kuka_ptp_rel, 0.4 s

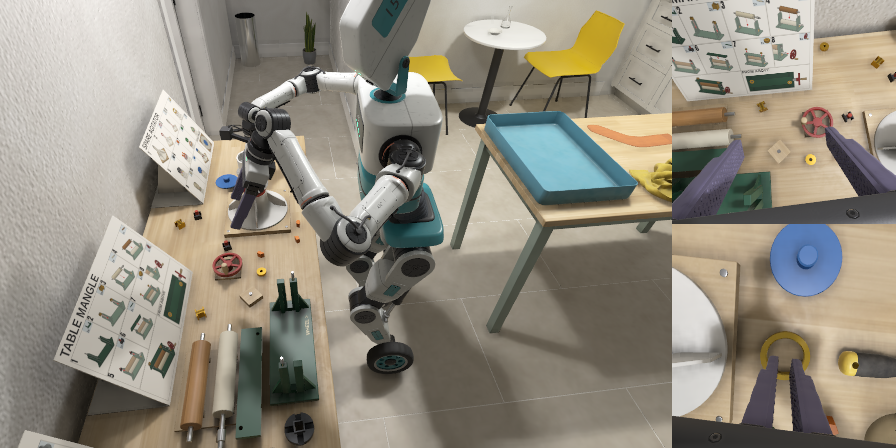R joints 75 41 -83 89 -101 87 45, 507 -227 831, 0 0 -100, 3 -100 0, 15. L joints 93 60 -60 115 -99 106 58, 479 301 1109, 44 6 -90, 13 -99 0, 100. Torso joints 349. Base. Camera 269 1071 1791, -4 -72 -69, -100 5 1

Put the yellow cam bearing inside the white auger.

R: PTP_REL {A1 -2.50, A2 -0.89, A3 -1.00, A4 -2.17, A5 -1.80, A6 -2.98, A7 -0.90}
